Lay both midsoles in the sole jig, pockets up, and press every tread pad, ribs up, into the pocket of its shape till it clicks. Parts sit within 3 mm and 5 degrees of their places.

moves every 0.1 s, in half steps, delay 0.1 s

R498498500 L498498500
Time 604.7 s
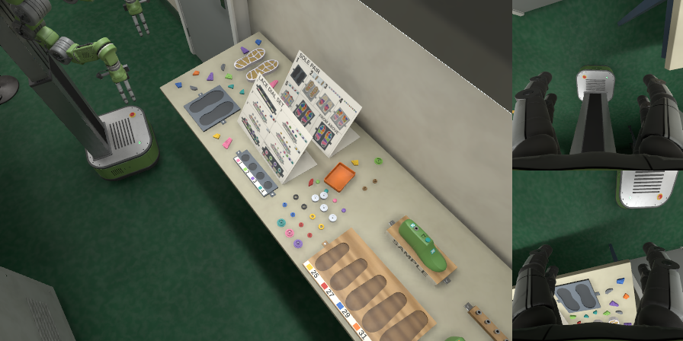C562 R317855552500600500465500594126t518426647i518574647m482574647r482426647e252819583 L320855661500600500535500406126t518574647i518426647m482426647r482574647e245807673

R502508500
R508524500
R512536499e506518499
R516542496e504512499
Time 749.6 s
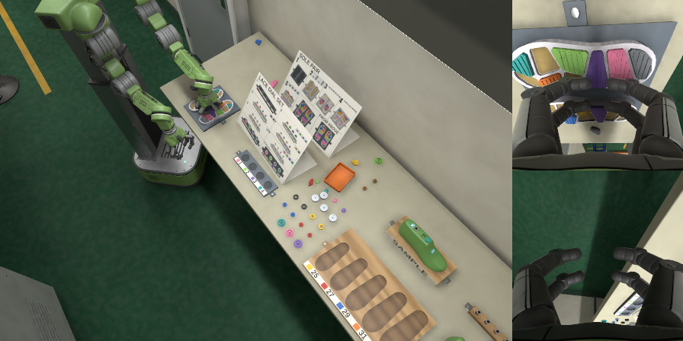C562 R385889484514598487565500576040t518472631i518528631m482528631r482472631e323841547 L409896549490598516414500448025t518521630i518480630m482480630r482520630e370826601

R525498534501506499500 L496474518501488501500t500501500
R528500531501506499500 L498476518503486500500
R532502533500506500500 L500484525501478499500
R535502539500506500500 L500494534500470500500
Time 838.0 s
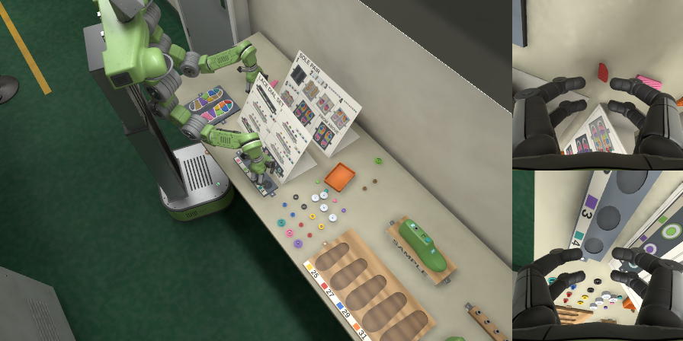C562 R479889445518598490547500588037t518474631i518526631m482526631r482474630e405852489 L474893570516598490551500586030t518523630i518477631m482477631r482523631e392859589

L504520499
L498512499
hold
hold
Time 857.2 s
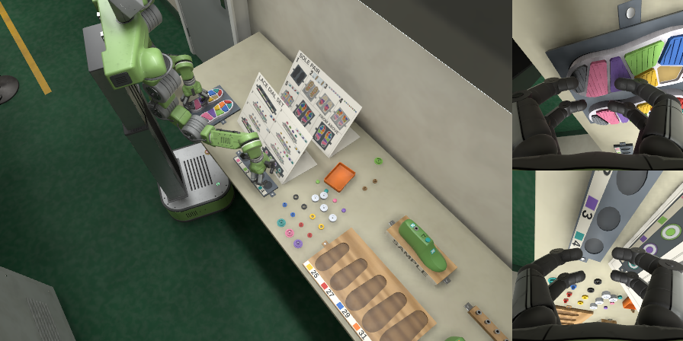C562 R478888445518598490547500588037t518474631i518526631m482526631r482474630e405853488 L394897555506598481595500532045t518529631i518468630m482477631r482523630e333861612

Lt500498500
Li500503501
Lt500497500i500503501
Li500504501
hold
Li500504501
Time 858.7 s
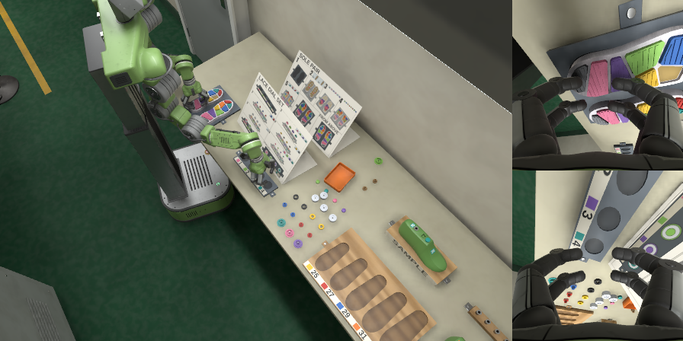C562 R478888445518598490547500588037t518474631i518526631m482526631r482474630e405853488 L393897555506598481595500532037t518525631i518473631m482477631r482523630e333861612

Lt500498500
Li500501499
Li500502499
Li500503499
Lt500497500i500504500m500503500r500497500
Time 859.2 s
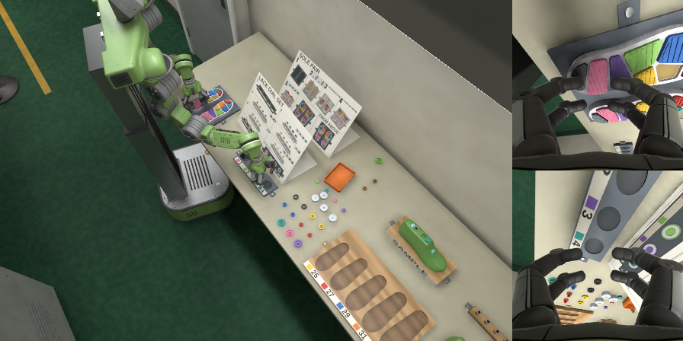C562 R478888445518598490547500588037t518474631i518526631m482526631r482474630e405853488 L394896555506598481595500532033t518523631i518475631m482477631r482523630e333861612

L501498492t500496500i500505500m500505500r500495500
L502498486t500496500i500505500m500505500
Lt500497500i500505500m500505500r500495500
L499500497t500497500i500505500m500505500r500495500
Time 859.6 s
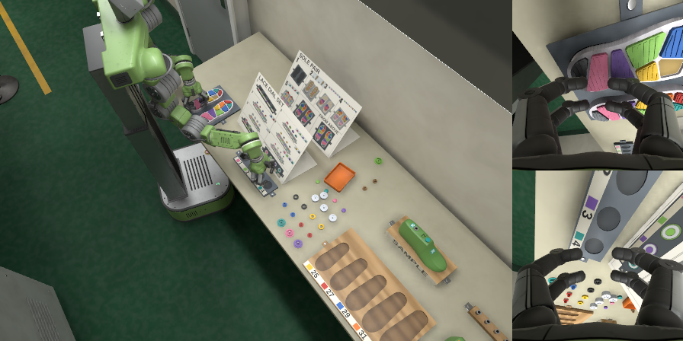C562 R478888445518598490547500588037t518474631i518526631m482526631r482474630e405853488 L394896553506598481595500532024t518519631i518480631m482481631r482519630e335861611

Lt500497500i500505500m500505500r500495500
Lt500497500i500505500m500505500r500495500
L499502502t500496500i500505500m500505500r500495500
Lt500496500i500505500m500504500
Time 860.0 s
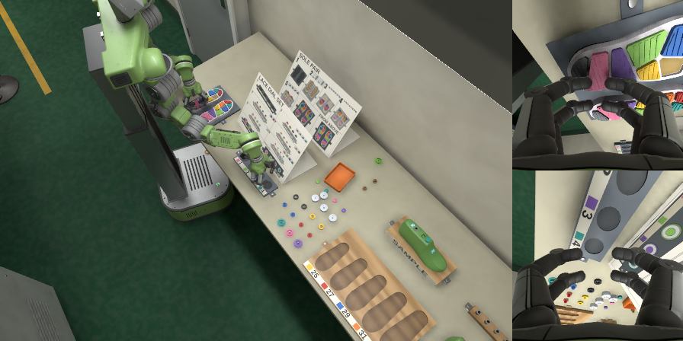C562 R478888445518598490547500588037t518474631i518526631m482526631r482474630e405853488 L394896553506598481595500532014t518516631i518486631m482487631r482513630e335861611

L498508499t500496500i500504500
L497514501t500498500i500501500m500501500
L497522503t500499498i500503498m500504498r500496498
L494530505i500503499m500504498
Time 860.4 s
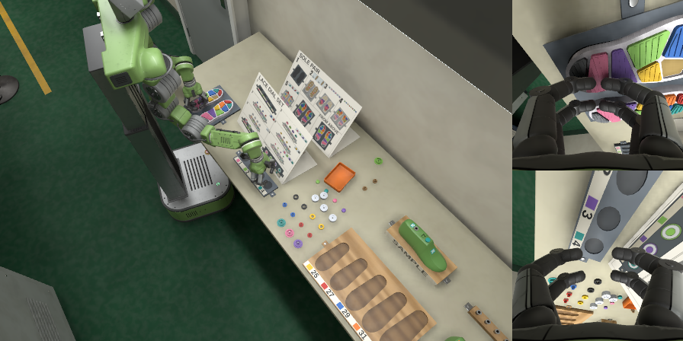C562 R478888445518598490547500588037t518474631i518526631m482526631r482474630e405853488 L394897553507598481595500532005t518511629i518490629m482490631r482510630e335862612

L494538505t500500501
L494540505
hold
L494536506
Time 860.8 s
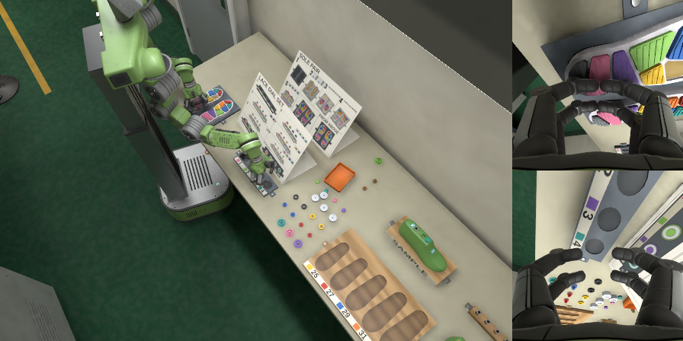C562 R478888445518598490547500588037t518474631i518526631m482526631r482474630e405853488 L394899553507598482595499532000t518510624i518494624m482493629r482507629e335862612

hold
hold
L494526506t500501506r500499500
L494512506t500505506i500494506m500495500r500504500
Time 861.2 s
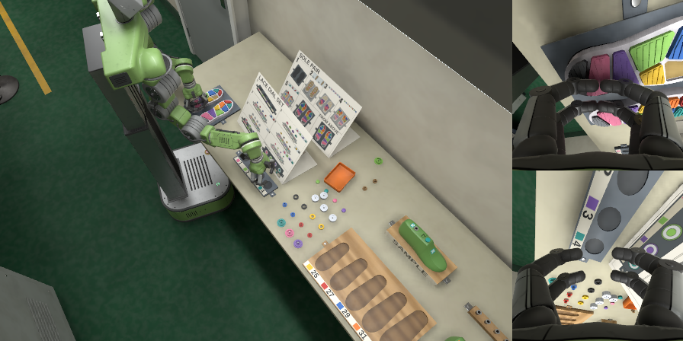C562 R478889445518598490547500588037t518474631i518526631m482526631r482474630e405853488 L394899553507598483595499532000t518510624i518494624m482493629r482507629e335862612

L496490507t500512507i500486506m500487501r500513501
L499468508t500515506i500480506m500482502r500518502
L513454511494492498500t500514503i500484503m500486501
L532458517496484499500
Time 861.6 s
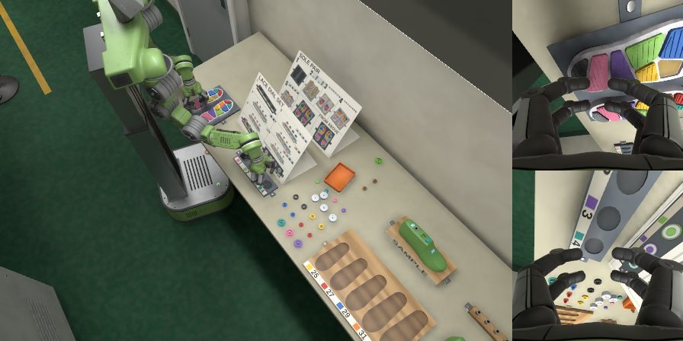C562 R479888445518598490547500588037t518474631i518526631m482526631r482474630e405853488 L395893554507598481594500534031t518524631i518477630m482477631r482523631e335861611

L564474529496470499500t500502500
L592490540495456496500
L614496551495446494500t500499500m500499500
L624498558495442494500
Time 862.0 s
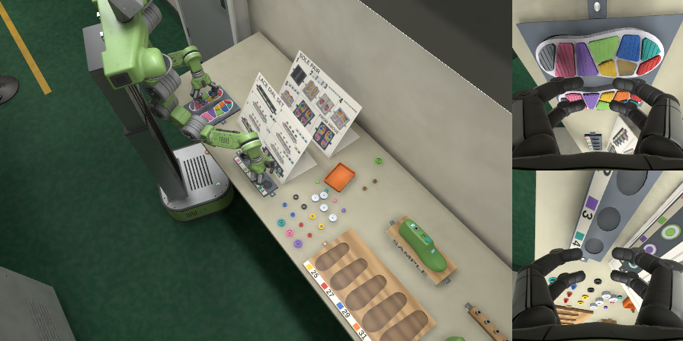C562 R478888445518598490547500588037t518474631i518526631m482526631r482474630e405853488 L413890562514597481580500560036t518526631i518474631m482474631r482525631e340862601

L627498562495440494500
L627498563496438492500
L627498563499438491500
L623498562499438491500
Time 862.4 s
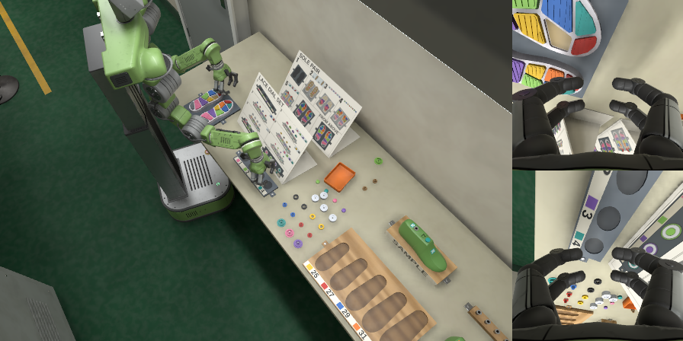C562 R479888445518598490547500588037t518474631i518526631m482526631r482474630e405853488 L438890574524596485551501586036t518526631i518474631m482474631r482526631e353865595

L623498562499438491500
L623496562499438491500
L621496562501438490500
L619496561501438490500
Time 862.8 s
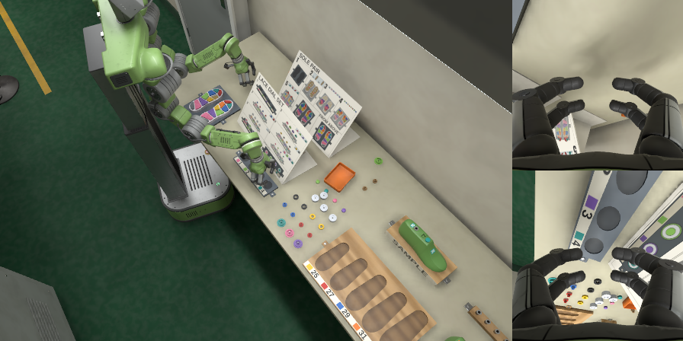C562 R479889445518598490547500588037t518474631i518526631m482526631r482474630e405853488 L465889588532595497508500600036t518526631i518474631m482474631r482526631e374865594

L617496560501438490500
L617496560503438490500
L615498560505438491500
L613500559506438489500
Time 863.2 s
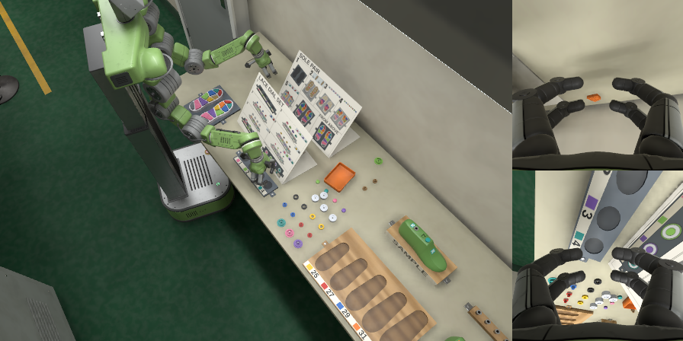C562 R479889445518598490547500588037t518474631i518526631m482526631r482474630e405853488 L493889603534593516458499591036t518526631i518474631m482474631r482526631e400858594

L603502552505444491500
L585502542504454493500
L560502530504468493500
L535502515502480494500
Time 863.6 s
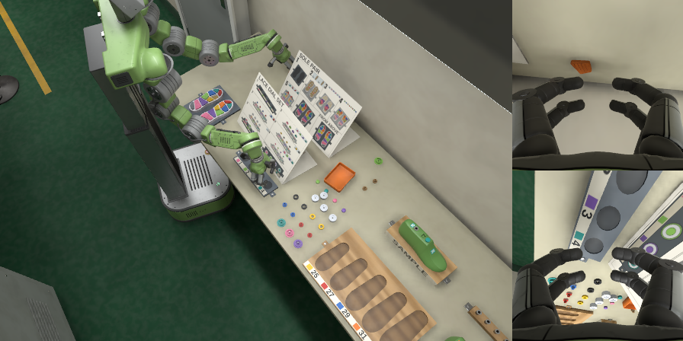C562 R479889445518598490547500588037t518474631i518526631m482526631r482474630e405853488 L511890613529591530431499572036t518526631i518474631m482474631r482526631e415848595

L513500504
L500498500501498498500
L498498499
hold
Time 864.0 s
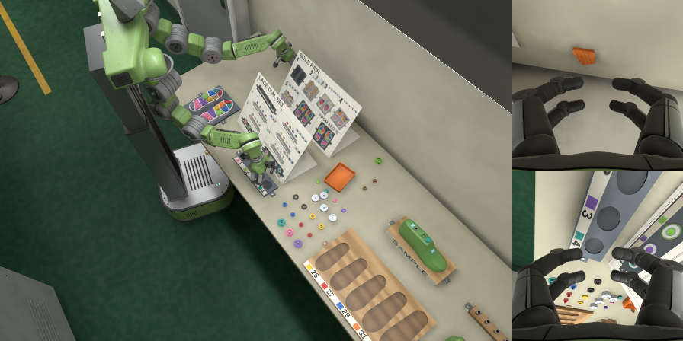C562 R478889445518598490547500588037t518474631i518526631m482526631r482474630e405853488 L514891615529590532426499568036t518526631i518474631m482474631r482526631e419844595

L498500499
L496510499
L496522499
L496534501501500498500
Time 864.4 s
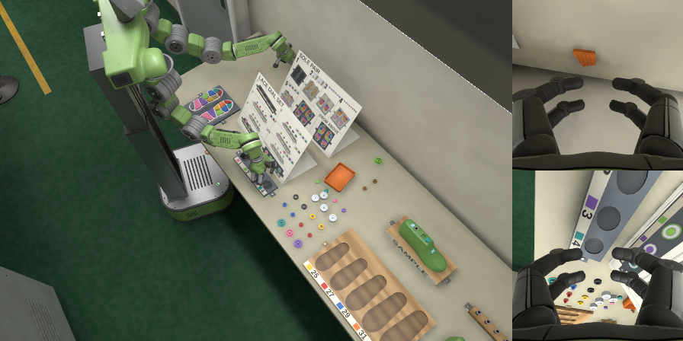C562 R479889445518598490547500588037t518474631i518526631m482526631r482474630e405853488 L514892614529590532426500568036t518526631i518474631m482474631r482526631e419844595

L497540501
L498536499
L498526499
L497516501
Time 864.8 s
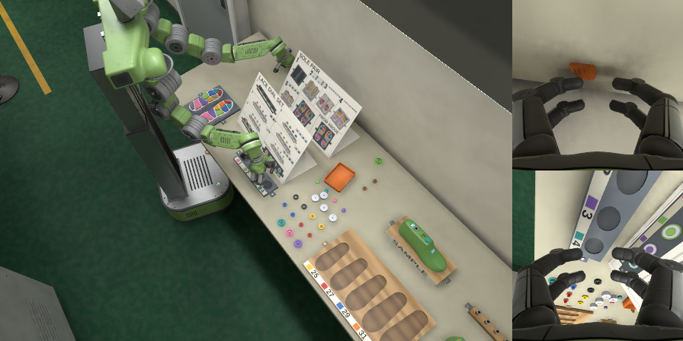C562 R479889445518598490547500588037t518474631i518526631m482526631r482474630e405853488 L514900614530590532426500568036t518526631i518474631m482474631r482526631e418846594

L495508503
L491504501
L484504497
L475504494
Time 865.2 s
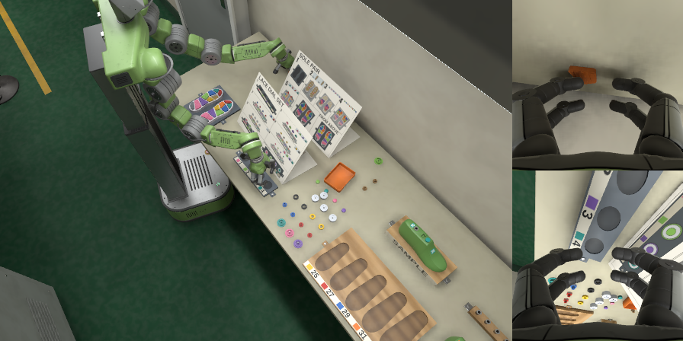C562 R479889445518598490547500588037t518474631i518526631m482526631r482474630e405853488 L514901614530590532426500568036t518526631i518474630m482474631r482526631e418846594

L465502491i500499502
L456502488
L452504487
L454504485
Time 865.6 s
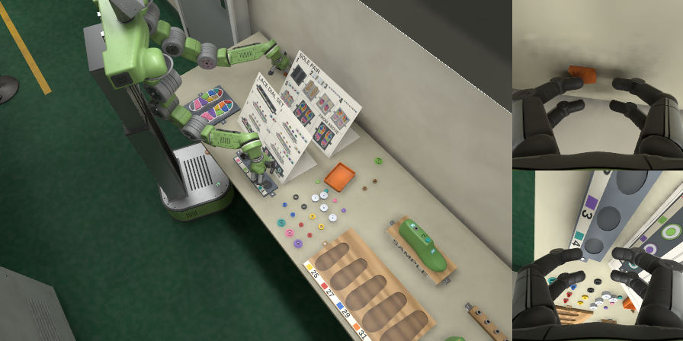C562 R479889445518598490547500588037t518474631i518526631m482526631r482474630e405853488 L507901611530590532427501568036t518526631i518474630m482474631r482526631e412852593

L460504487
L469504492
L480504496
L490504499i500499502
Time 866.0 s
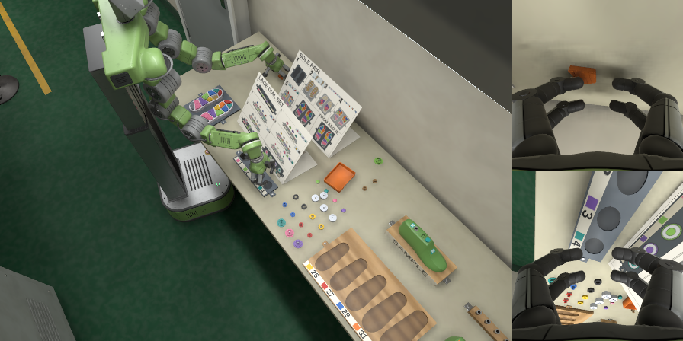C562 R478889445518598490547500588037t518474631i518526631m482526631r482474630e405853488 L500901609530590532426501568036t518526631i518474630m482474631r482526631e405857593

hold
hold
L495496503t500503500i500495502m500497500r500504500
L495486503i500494502
L497472501t500503500i500494502
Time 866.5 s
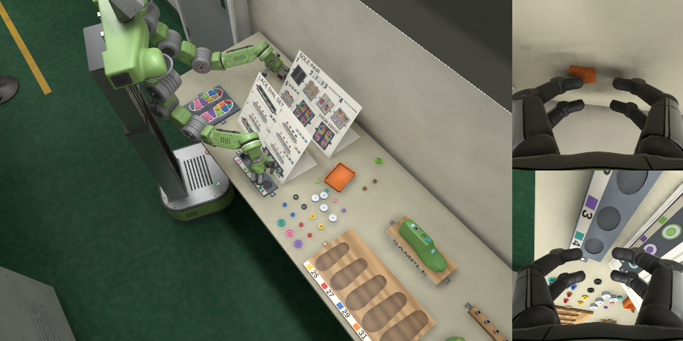C562 R479889445518598490547500588037t518474631i518526631m482526631r482474630e405853488 L499901609530590532426500568039t518527631i518472632m482473631r482527631e404857592

L497460501500498500500i500499500
L498466499497490503500i500501499
L503478499492476506500i500502498
L505490497484458510500
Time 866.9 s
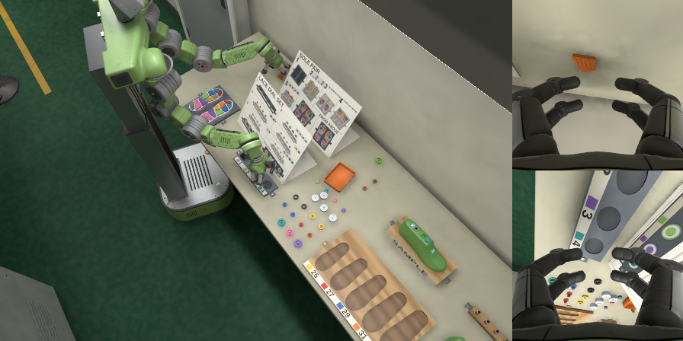C562 R478888445518598490547500588037t518474631i518526631m482526631r482474630e405853488 L499894609527591532423500564044t518530631i518470632m482471631r482529631e406855592

L505498497479444512500
L504504495477442512500
L502508494479446508500
L499510496484462503500
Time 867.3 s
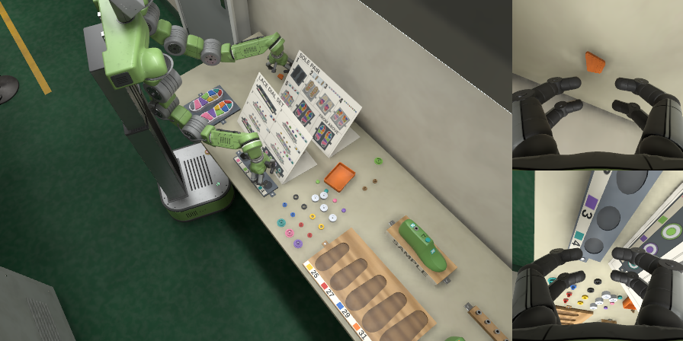C562 R479889445518598490547500588037t518474631i518526631m482526631r482474630e405853488 L500895607506597524403500524043t518530631i518471631m482471631r482529631e420843594

L496510499491480501500
L496508501
L497506501498498499500
hold
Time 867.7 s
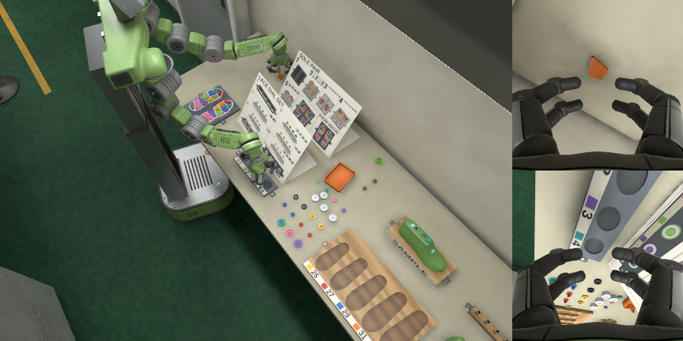C562 R478888445518598490547500588037t518474631i518526631m482526631r482474630e405853488 L500897607503598520401500515043t518530631i518471631m482471631r482529631e421842594

hold
hold
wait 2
L496496501
hold
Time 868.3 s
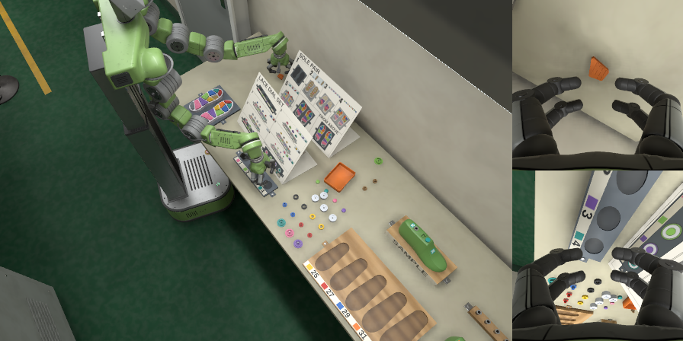C562 R479889445518598490547500588037t518474631i518526631m482526631r482474630e405853488 L500897607503598520401500515043t518530631i518471631m482471631r482529631e421842594

hold
hold
L496510501t500494500i500505500m500505500r500495500
L494524500
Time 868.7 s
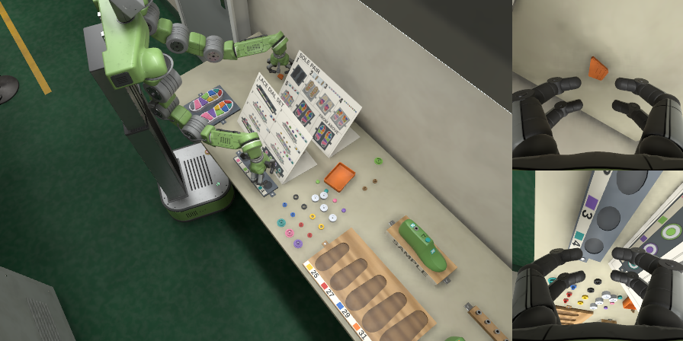C562 R479889445518598490547500588037t518474631i518526631m482526631r482474630e405853488 L500897607503598520401500515042t518529631i518471631m482471631r482529631e421842594

L492528499i500505500m500505500r500495500
L494524500t500498500i500505500m500505500r500494500
L496516501i500505500m500505500r500495500
Lt500498500i500505500m500505500r500494500
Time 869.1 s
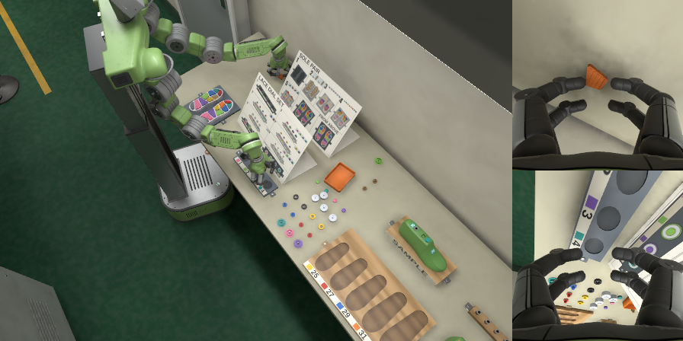C562 R479889445518598490547500588037t518474631i518526631m482526631r482474630e405853488 L499904607503598520401500515029t518523631i518478631m482478631r482522631e420844594

L497500501t500497500i500505500m500505500r500494500
Lt500496500i500505500m500505500r500494500
Lt500501500i500501500m500505500r500494500
Li500500499m500505500r500494499
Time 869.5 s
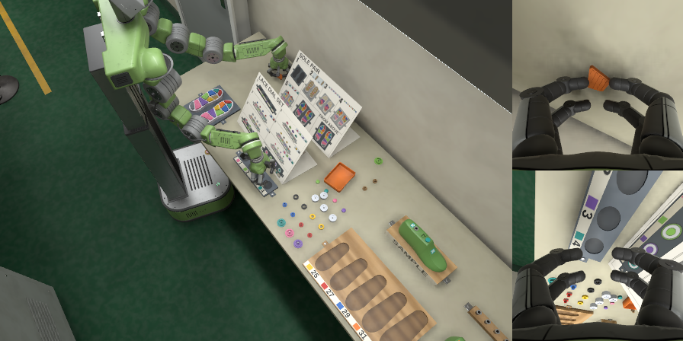C562 R479889445518598490547500588037t518474631i518526631m482526631r482474630e405853488 L499903606503598520401500515025t518522631i518481631m482484631r482515631e420844594

Li500500499m500505500r500494499
Lm500505500r500495500
Lm500505500r500495500
Lm500505500r500495500
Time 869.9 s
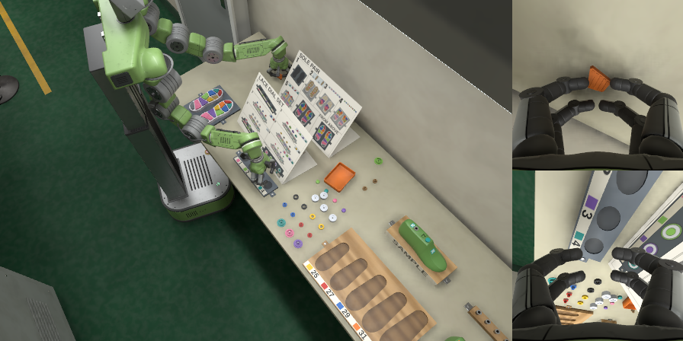C562 R479889445518598490547500588037t518474631i518526631m482526631r482474630e405853488 L499904607503598520401500515026t518523631i518481630m482489631r482509631e420844594

Lm500505500r500496500
Lt500495499i500502500m500501499r500499499
Lt500493498i500505498m500503497r500497497
Lm500503497r500496497
Lm500504498
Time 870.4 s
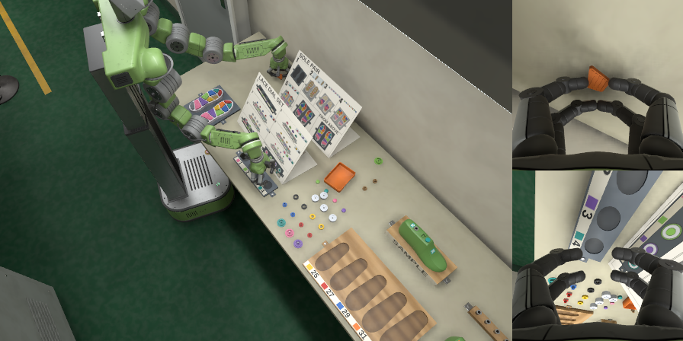C562 R479889445518598490547500588037t518474631i518526631m482526631r482474630e405853488 L499904607503598520401500515024t518520631i518480631m482493630r482506630e420844594

Li500506498
Lt500495499r500497499
hold
L497498501
L497490501
L496480499
L489462496498506499500
L475448492500516500500
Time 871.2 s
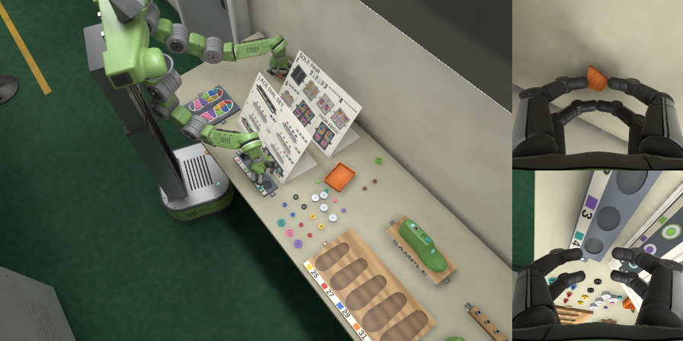C562 R479889445518598490547500588037t518474631i518526631m482526631r482474630e405853488 L499899606503598519401500517024t518520632i518480631m482493630r482506630e419844594

L451444482500534500500
L428454471500550500500
L408472460500564500500
L395488454499574502500
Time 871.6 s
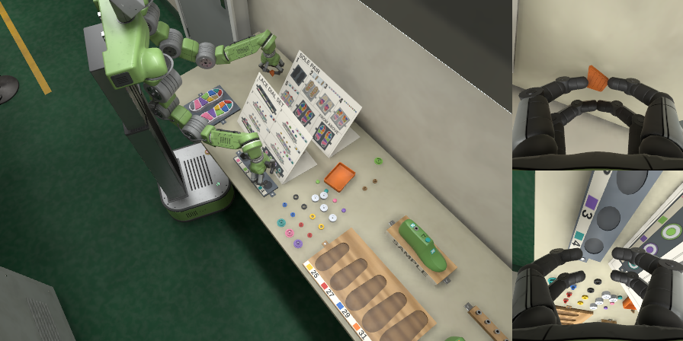C562 R479889445518598490547500588037t518474631i518526631m482526631r482474630e405853488 L488890601510598518410501543024t518520632i518480631m482493630r482506630e410850593

L388498450501578503500
L387500447501580503500
L387500447501580503500
L383502446499582502500
